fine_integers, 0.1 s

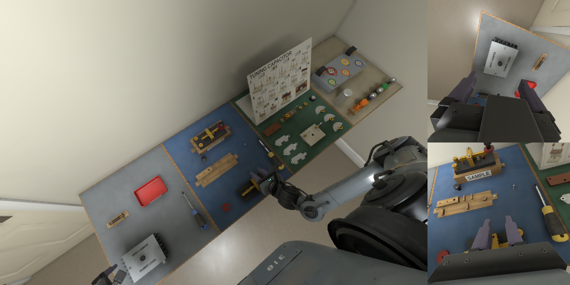R 238 -303 92, 70 -4 -71, -7 -100 0, 31. L 221 325 219, 11 -9 -99, 99 14 10, 94. Base. Head -36 69. Camera 205 -33 956, 29 -22 -93, -59 -81 0
23780,-30268,9158,28887,-974,11783,3067,22107,32492,21913,19751,22535,120,9400,0,0,0,-6347,11985

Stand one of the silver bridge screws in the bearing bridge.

27779,-32232,9105,29728,-1805,9079,3067,22111,32467,21899,19755,22538,120,9400,4,10,1,-6328,11984
